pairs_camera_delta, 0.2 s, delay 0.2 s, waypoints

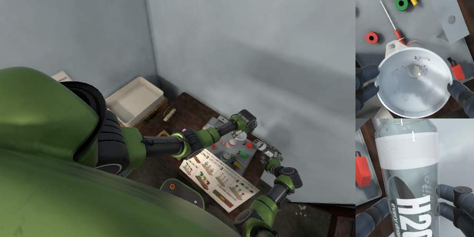R 594 216 864, 33 -52 79, 50 -61 -62, 49, tips 0 -33 145, 12 32 146, -12 32 146. L 420 100 882, 0 52 86, 96 -23 14, 78, tips 0 47 145, 12 -48 147, -12 -49 147. Base. Camera 1043, 0 -52 -86

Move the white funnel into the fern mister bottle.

R: position x=-1 y=+0 z=+0 rotation rx=-0.1 ry=+0.2 rz=-0.1 grip=-15 thumb thumb_x=+0 thumb_y=+30 thumb_z=-10 index index_x=+0 index_y=-21 index_z=-6 middle middle_x=+0 middle_y=-23 middle_z=-6 | L: position x=-9 y=-4 z=-20 rotation rx=-0.3 ry=+0.2 rz=-0.5 grip=-14 thumb thumb_x=+0 thumb_y=-11 thumb_z=-1 index index_x=+0 index_y=+10 index_z=+0 middle middle_x=+0 middle_y=+10 middle_z=+0
